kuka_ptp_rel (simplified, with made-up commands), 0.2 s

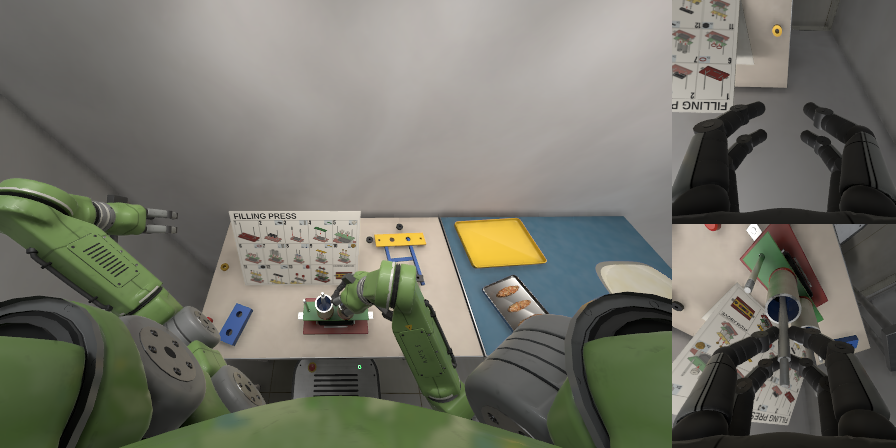R joints -32 -47 46 128 139 134 22, 286 -23 1069, 22 32 -92, -81 58 1, 6, tips 19 -11 146, 18 11 147, -18 7 146, -18 -4 146. L joints 48 -16 74 80 140 153 -8, 437 459 1193, 50 0 -87, 0 100 0, 42, tips 19 29 147, 18 -29 147, -18 -28 146, -18 29 146. Torso joints 843. Base. Camera 102 0 1678, 56 0 -83, -1 -100 0

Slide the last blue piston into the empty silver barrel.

R: PTP_REL {A1 0.04, A2 0.21, A3 -1.19, A4 0.22, A5 0.87, A6 -1.31, A7 0.73}
R: GRIP(0.0)
L: GRIP(42.3)
